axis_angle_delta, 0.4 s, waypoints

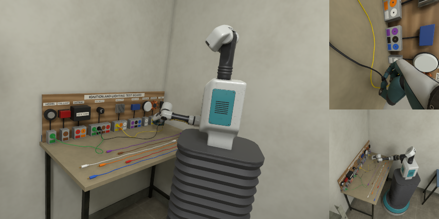R 411 -574 53, -19 -59 -79, 98 -14 -14, 1, tips 17 35 106, 18 58 108, 7 44 63, -10 41 58, -22 41 52. Base. Camera 36 996 555, 21 -95 -22, -96 -24 12

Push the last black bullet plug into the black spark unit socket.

position: 3.5 1.4 1.2; rotation: 0.09 0.31 0.95 18.0; gripper: 0.0; thumb: 0.1 0.5 -0.2; index: 0.1 -0.5 -0.2; middle: 0.0 0.1 0.0; ring: 0.0 0.2 -0.2; little: 0.0 0.1 0.0
base: 0.0 0.0 0.0
